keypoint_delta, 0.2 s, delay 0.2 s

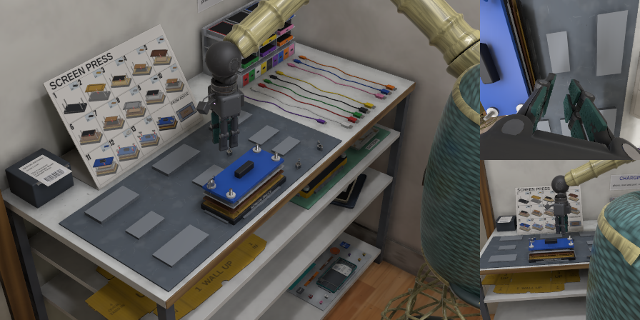R -42 1008 1464, 0 100 0, -47 0 88, 26. Base. Camera 1107, 0 59 81, 100 0 0

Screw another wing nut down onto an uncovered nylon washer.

R508525546523500528478499474 B500500500
